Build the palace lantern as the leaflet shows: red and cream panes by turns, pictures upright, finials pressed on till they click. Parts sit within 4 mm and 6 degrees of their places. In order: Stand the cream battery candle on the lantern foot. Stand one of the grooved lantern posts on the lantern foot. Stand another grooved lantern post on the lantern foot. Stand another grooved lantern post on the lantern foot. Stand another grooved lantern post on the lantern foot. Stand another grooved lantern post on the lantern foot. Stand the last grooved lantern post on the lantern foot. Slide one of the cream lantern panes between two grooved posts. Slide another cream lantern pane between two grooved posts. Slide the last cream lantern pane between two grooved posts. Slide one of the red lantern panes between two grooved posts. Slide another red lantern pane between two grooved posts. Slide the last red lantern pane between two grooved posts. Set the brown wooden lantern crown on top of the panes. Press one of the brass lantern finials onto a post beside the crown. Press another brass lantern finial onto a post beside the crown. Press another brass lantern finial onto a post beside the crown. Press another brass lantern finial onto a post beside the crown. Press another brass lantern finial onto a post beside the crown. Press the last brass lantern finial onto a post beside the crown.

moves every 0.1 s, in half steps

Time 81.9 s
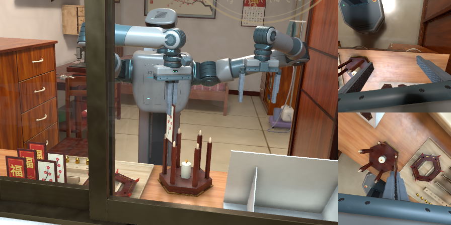C517 R504593552500600500407500464003e427529588 L593589594500600500600500505128e648543654

hold
hold
R499502502
R500506503
R500510503498498499500
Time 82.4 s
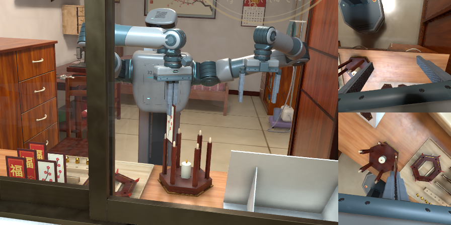C517 R505594552500600500407500464003e427529588 L593589594500600500600500505128e648543654

R499510502
hold
hold
hold
hold
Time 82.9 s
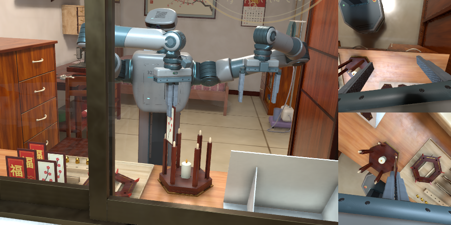C517 R505595552501600500407501463003e427530588 L593589594500600500600500505128e648543654

R497512503
R497528503
R497556503
R499580502
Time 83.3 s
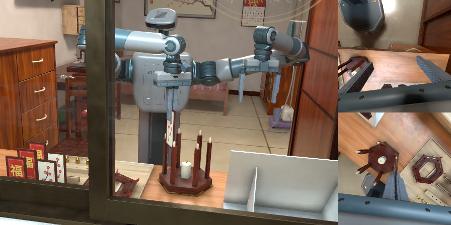C517 R505600552501600500407501463003e426532587 L593589594500600500600500505128e648543654

R499600502
R499612502
R497616503e502554478
R497614503e504554480
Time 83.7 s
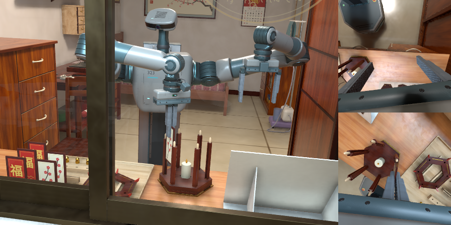C517 R505617552500600500407500463003e426540584 L593589594500600500600500505128e648543654

R497598503e504548483
R497580503
R499558502
R497540503
